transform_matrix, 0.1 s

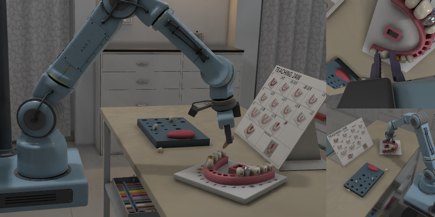R 577 -173 117, 24 4 -97, -33 -94 -12, 18. Base. Camera 41 -1372 494, 26 94 -23, 96 -26 3
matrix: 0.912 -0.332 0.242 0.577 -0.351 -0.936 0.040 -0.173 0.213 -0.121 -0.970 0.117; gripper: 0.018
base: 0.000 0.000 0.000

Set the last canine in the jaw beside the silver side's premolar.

matrix: 0.871 -0.281 0.402 0.566 -0.294 -0.955 -0.030 -0.206 0.393 -0.092 -0.915 0.117; gripper: 0.013
